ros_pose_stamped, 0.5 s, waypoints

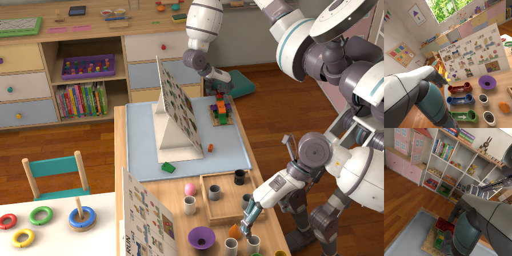R 281 -486 95, -3 -6 -100, -91 41 1, 13, tips 25 34 133, 26 80 136, 9 55 81. L 661 299 273, 0 0 -100, -100 0 0, 119, tips 22 14 152, 30 -130 154, 6 -130 154. Camera 1243 889 1255, -39 -67 -63, -85 52 -2
right_pose: {position: {x: 0.2807, y: -0.4858, z: 0.0948}, orientation: {x: 0.545, y: -0.838, z: 0.015, w: 0.029}}
right_gripper: {position: 0.0131}
right_thumb: {thumb_x: 0.0248, thumb_y: 0.0338, thumb_z: 0.1334}
right_index: {index_x: 0.0259, index_y: 0.0799, index_z: 0.1356}
right_middle: {middle_x: 0.0086, middle_y: 0.0548, middle_z: 0.0813}
left_pose: {position: {x: 0.6607, y: 0.2994, z: 0.2727}, orientation: {x: -0.706, y: 0.708, z: -0.002, w: 0.001}}
left_gripper: {position: 0.1190}
left_thumb: {thumb_x: 0.0215, thumb_y: 0.0135, thumb_z: 0.1519}
left_index: {index_x: 0.0299, index_y: -0.1297, index_z: 0.1536}
left_middle: {middle_x: 0.0058, middle_y: -0.1302, middle_z: 0.1545}

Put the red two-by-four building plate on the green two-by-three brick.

right_pose: {position: {x: 0.2811, y: -0.4861, z: 0.0939}, orientation: {x: 0.545, y: -0.838, z: 0.014, w: 0.029}}
right_gripper: {position: 0.0161}
right_thumb: {thumb_x: 0.0247, thumb_y: 0.0316, thumb_z: 0.1327}
right_index: {index_x: 0.0258, index_y: 0.0814, index_z: 0.1356}
right_middle: {middle_x: 0.0086, middle_y: 0.0549, middle_z: 0.0812}
left_pose: {position: {x: 0.6606, y: 0.2989, z: 0.2729}, orientation: {x: -0.708, y: 0.707, z: 0.000, w: 0.000}}
